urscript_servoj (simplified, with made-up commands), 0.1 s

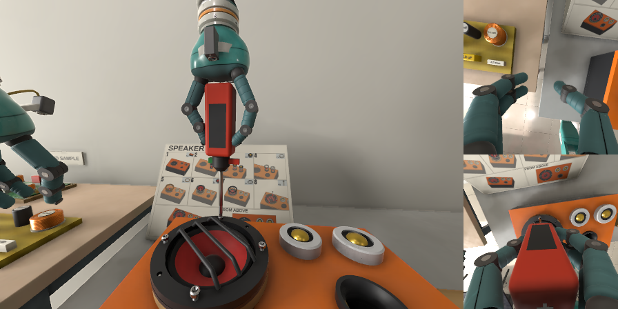R joints 110 27 -69 77 -79 98 -9, 449 51 283, 0 -1 -100, -10 -100 1, 35, tips 0 -26 145, 12 27 146, -12 27 147. L joints 67 95 -52 133 -97 79 -27, 389 326 199, 29 6 -95, 8 -100 -4, 40, tips 0 29 146, 12 -28 147, -12 -28 147. Torso joints 478. Base. Camera 200 9 291, 98 9 -15, 10 -100 0
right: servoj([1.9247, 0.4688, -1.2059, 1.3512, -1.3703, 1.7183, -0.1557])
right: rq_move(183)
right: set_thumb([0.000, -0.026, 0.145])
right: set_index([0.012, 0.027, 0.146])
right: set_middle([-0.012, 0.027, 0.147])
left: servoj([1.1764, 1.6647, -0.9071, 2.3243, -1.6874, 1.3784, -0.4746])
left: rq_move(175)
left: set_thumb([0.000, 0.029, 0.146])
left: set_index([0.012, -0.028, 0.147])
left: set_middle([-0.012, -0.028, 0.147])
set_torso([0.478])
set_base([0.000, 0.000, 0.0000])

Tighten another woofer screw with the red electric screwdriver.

right: servoj([1.9462, 0.4717, -1.1921, 1.3422, -1.3557, 1.7365, -0.1584])
right: rq_move(214)
right: set_thumb([0.000, 0.007, 0.130])
right: set_index([0.012, 0.000, 0.136])
right: set_middle([-0.012, 0.000, 0.137])
left: servoj([1.1754, 1.6671, -0.9071, 2.3264, -1.6872, 1.3765, -0.4745])
left: rq_move(174)
left: set_thumb([0.000, 0.028, 0.146])
set_base([0.000, 0.000, 0.0001])
